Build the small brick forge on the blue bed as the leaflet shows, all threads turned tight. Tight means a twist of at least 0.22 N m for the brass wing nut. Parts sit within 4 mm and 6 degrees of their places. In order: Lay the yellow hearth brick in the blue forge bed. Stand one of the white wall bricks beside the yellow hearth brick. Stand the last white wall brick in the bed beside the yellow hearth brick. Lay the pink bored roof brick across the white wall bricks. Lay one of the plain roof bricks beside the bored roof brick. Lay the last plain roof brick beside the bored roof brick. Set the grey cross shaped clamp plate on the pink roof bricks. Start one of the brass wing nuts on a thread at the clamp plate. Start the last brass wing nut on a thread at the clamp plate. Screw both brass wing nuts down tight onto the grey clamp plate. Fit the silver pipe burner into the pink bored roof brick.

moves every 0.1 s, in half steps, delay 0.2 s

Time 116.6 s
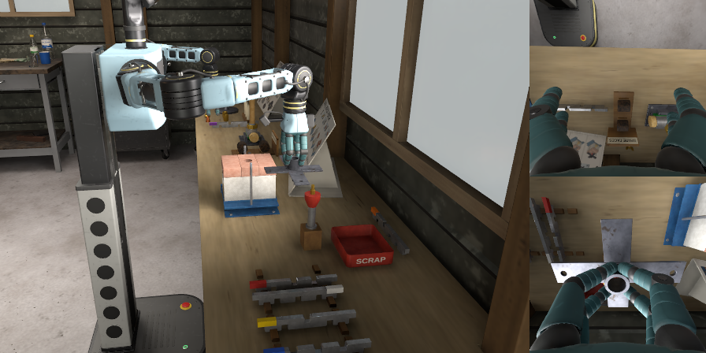C522 R516607554500600500485500599000t519492629i519508629m481513631r481486631e452555510 L442617740500600500485500599112t519579624i519422624m481422624r481579624e368559746

B481565501
B482562501
B483558500
B484555500
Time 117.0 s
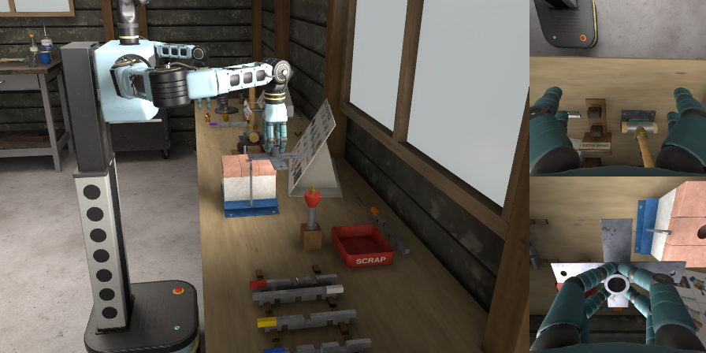C522 R504607580500600500485500599000t519492629i519508629m481513631r481486631e440555536 L430617765500600500484500599112t519579624i519422624m481422624r481579624e356559772

B485551500
B486547501
B487542500
B489538500
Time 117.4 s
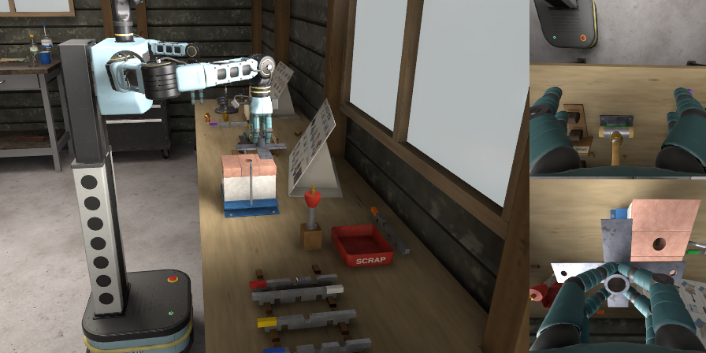C522 R495607599500600500484500599000t519492629i519508629m481513631r481486631e431555556 L421617785500600500484500599112t519579624i519422624m481422624r481579624e346559792

B490533500
B492528500
B493522500
B495517500
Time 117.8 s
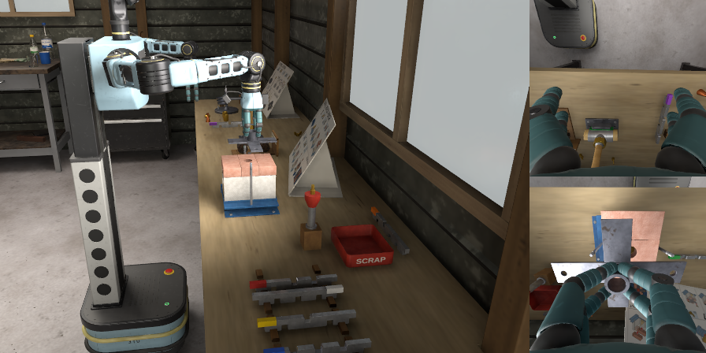C522 R490607611500600500485500599000t519492629i519508629m481513631r481486631e425555570 L416618796500600500484500599112t519579624i519422624m481422624r481579624e340559806

B496512500
hold
hold
hold
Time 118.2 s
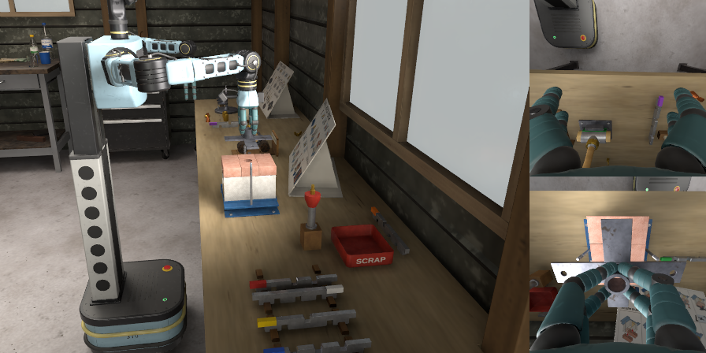C522 R487607616500600500485500599000t519492629i519508629m481513631r481486631e422555575 L413618801500600500484500599112t519579624i519422624m481422624r481579624e338559811

hold
hold
hold
hold
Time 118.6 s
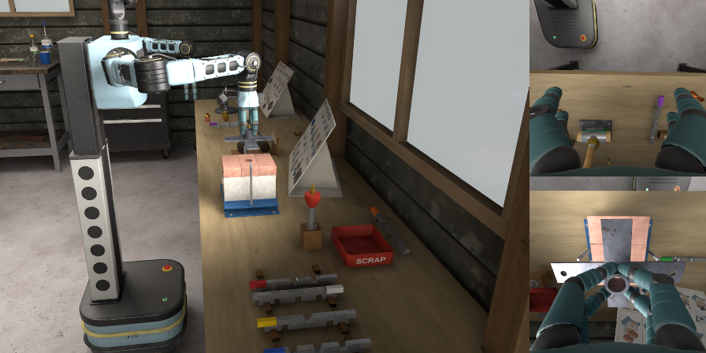C522 R488607615500600500485500599000t519492629i519508629m481513631r481486631e422555575 L414617800500600500484500599112t519579624i519422624m481422624r481579624e338559810

hold
hold
R498500500
R494516500500502498500
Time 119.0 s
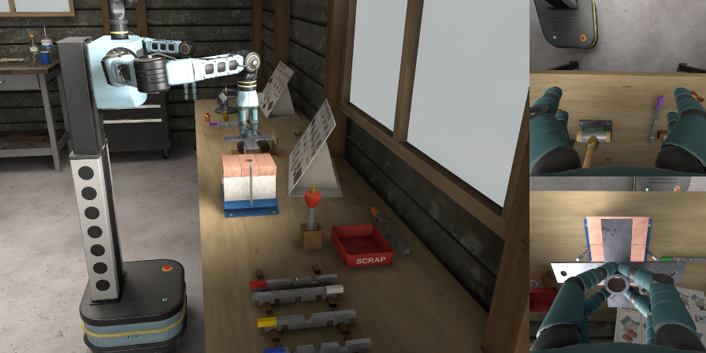C522 R488607615500600500485500599000t519492629i519508629m481513631r481486631e422555575 L414617800500600500484500599112t519579624i519422624m481422624r481579624e338559810

R492536500498502496500
R490550500498504496500
R490550500496502496500
R492536500498502498500
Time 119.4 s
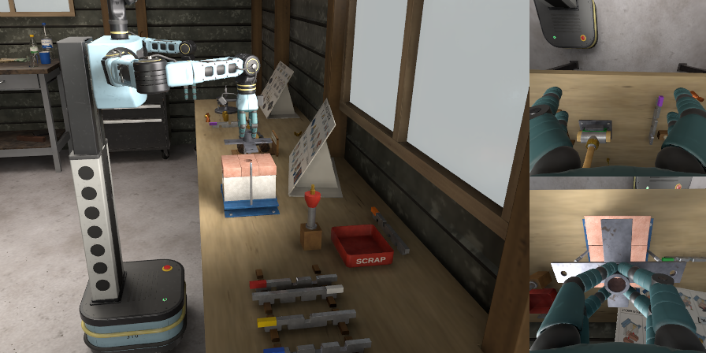C522 R487613615502600499486501599000t519492629i519508629m481513631r481486631e421557574 L414617800500600500484500599112t519579624i519422624m481422624r481579624e338559810

R494522500
hold
hold
hold
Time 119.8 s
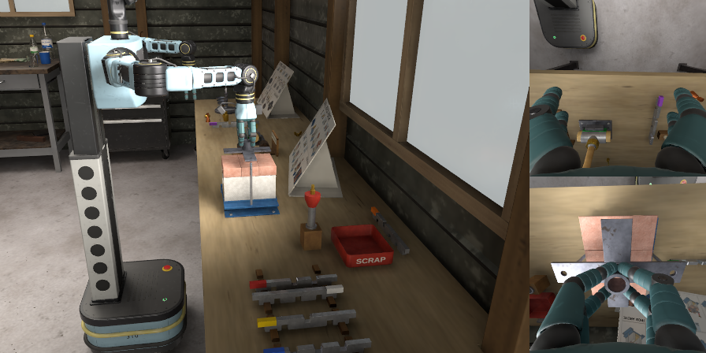C522 R486618615502600498487502599000t519492629i519508629m481513631r481485631e421558574 L414617800500600500484500599112t519579624i519422624m481422624r481579624e338559810

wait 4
R500500502500500498500
R500504502
R500510502
R500512502
R498514502
